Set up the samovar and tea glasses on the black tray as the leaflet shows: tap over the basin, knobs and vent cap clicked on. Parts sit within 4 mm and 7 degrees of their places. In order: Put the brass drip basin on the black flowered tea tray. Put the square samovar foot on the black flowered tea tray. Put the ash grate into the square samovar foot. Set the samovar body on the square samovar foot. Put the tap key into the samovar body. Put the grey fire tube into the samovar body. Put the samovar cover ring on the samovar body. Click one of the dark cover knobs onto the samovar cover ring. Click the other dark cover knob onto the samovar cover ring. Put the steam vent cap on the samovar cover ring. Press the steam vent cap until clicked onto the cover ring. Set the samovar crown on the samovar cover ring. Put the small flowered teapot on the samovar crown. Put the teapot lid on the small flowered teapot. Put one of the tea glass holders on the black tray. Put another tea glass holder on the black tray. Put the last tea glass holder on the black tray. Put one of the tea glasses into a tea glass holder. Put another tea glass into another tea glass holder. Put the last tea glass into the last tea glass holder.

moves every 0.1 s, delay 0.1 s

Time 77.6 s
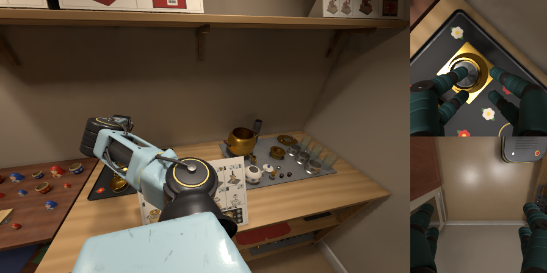C536 R595562124500600500479500598112t519434631i519566631m481566631r481434631e520517113 L389629398468592522558501581027t519522631i519479631m481479631r481521631e435551320 E578536

L570494509497494495500t500505500i500495500m500495500r500505500e510479509
L571494508497494495500e511483511
L571494507497494494500t500504500i500496500m500496500r500504500
L571494506497494494500
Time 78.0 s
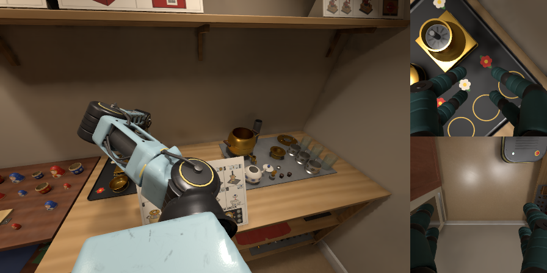C536 R595562124500600500479500598112t519434631i519566631m481566631r481434631e520517112 L412627400471594516552501586033t519525631i519476631m481476631r481524631e438543323 E578536

L571493506497494495500
L570492505497494495500
L571492504498494495500e515494514
L570492503498495495500e515497514
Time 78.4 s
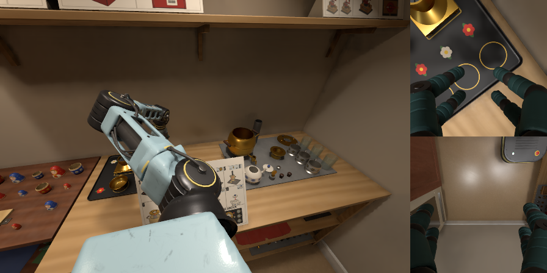C536 R595562124500600500479500598112t519434631i519566631m481566631r481434631e520517112 L436624403476596512545501589036t519526631i519474631m481474631r481526631e444538328 E578536

L569491502498495495500e515499514
L569490501498495495500e517500516
L569490500498495496500e518502517
L569490500498495496500
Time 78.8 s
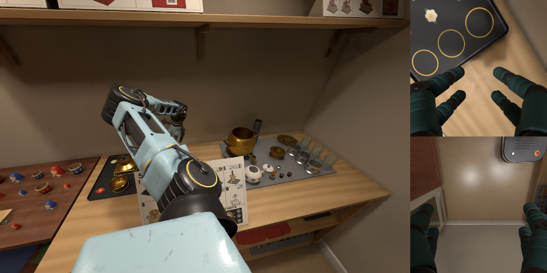C536 R595562124500600500479500598112t519434631i519566631m481566631r481434631e520517112 L457622404479597509540500591036t519526631i519474631m481474631r481526631e449537333 E578536

L569490500498495496500
L569489500499495495500
L568489500499495495500
L568489501499495495500
